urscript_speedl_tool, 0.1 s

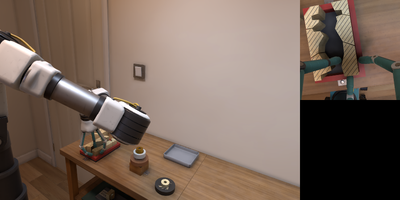R -250 556 831, 8 98 18, 30 15 -94, 41, tips 0 -28 200, 24 13 200, -21 13 199. Base. Camera 1394, 1 31 95, 100 -4 0

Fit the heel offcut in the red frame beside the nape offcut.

speedl(in_tool([0.000, 0.000, 0.000, 0.00, 0.00, 0.00]), a=5)
rq_move(184)
set_thumb([0.000, 0.000, 0.000])
set_index([0.000, 0.000, 0.000])
set_middle([-0.019, 0.013, 0.003])
set_base([0.000, 0.000, 0.00])
